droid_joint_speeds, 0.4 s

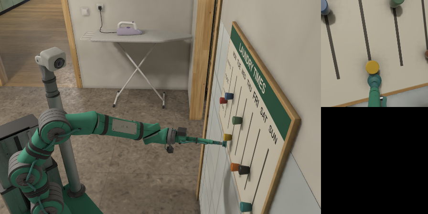R joints -70 -9 39 88 -137 51 119, 466 607 1176, 82 57 0, 57 -82 1, 40. Torso joints 421. Camera 895 -152 1897, -61 57 -55, 68 73 0

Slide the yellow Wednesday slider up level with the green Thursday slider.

[0.01, 0.00, -0.14, -0.06, 0.23, -0.13, -0.22, 0.00, 0.000]
